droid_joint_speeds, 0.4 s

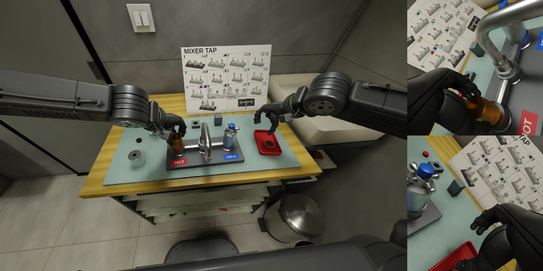R joints 123 77 -114 130 77 -62 41, 450 -252 113, 0 0 -100, 96 29 0, 49, tips 12 8 105, 20 70 106, 6 70 105, -8 34 56, -18 33 50. L joints 126 38 -120 129 76 -48 63, 434 51 103, -2 2 -100, -82 57 3, 38, tips 12 -13 105, 20 -64 105, 4 -64 106, -8 -34 49, -18 -34 44. Torso joints 626. Base. Head -6 48. Camera 131 -9 444, 67 -7 -74, -10 -99 0

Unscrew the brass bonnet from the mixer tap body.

[-0.01, 0.00, -0.01, 0.00, -0.01, 0.01, 0.00, 0.39, 0.000, 0.000, 0.000, 0.000, 0.000, 0.000, 0.000, 0.000, 0.000, 0.000, 0.000, 0.000, 0.000, 0.000, 0.000, -0.76, 0.08, 0.71, -0.68, 1.63, -0.49, -3.31, 0.49, 0.000, 0.000, 0.000, 0.000, -0.003, 0.000, 0.000, 0.000, 0.000, 0.000, 0.001, 0.007, 0.000, 0.000, 0.003, 0.003, 0.000, 0.000, 0.000, 0.00, 0.00]
